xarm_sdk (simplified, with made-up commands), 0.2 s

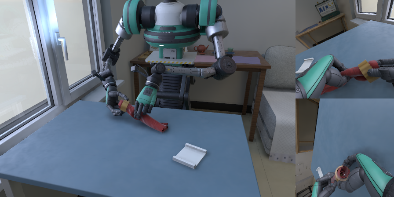R 462 -124 65, 38 92 -8, 50 -28 -82, 45, tips 16 15 124, 24 75 125, 6 74 125, -10 43 56, -22 42 51. L 491 -45 39, 1 -28 -96, -100 -3 0, 0, tips 15 -35 125, 24 -49 125, 6 -49 126, -10 -42 56, -22 -42 51. Base. Camera 1291 264 478, -88 -29 -39, -30 95 -3
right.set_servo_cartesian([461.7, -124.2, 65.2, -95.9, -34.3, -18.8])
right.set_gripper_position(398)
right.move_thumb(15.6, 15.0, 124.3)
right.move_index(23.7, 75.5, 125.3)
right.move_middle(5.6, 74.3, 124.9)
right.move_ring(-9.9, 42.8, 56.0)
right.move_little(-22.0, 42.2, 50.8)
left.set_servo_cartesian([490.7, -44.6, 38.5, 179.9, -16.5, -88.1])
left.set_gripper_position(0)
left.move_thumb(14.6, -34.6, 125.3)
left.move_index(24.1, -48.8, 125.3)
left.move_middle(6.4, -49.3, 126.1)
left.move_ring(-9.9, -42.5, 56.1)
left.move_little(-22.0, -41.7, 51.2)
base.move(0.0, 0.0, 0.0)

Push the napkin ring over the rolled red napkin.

right.set_servo_cartesian([462.0, -120.3, 65.9, -95.9, -34.3, -18.8])
right.set_gripper_position(269)
right.move_thumb(15.8, 33.9, 121.3)
right.move_index(22.4, 67.5, 124.6)
right.move_middle(6.3, 65.5, 122.9)
right.move_ring(-10.1, 42.2, 55.9)
right.move_little(-21.6, 42.2, 50.7)
left.set_servo_cartesian([490.9, -43.7, 41.2, 179.9, -16.5, -88.1])
left.set_gripper_position(1)
left.move_thumb(15.9, -51.1, 120.4)
left.move_index(21.7, -42.3, 122.6)
left.move_middle(5.4, -42.4, 122.3)
left.move_ring(-10.0, -42.0, 56.5)
left.move_little(-21.7, -41.7, 51.2)
base.move(0.2, -0.1, 0.0)
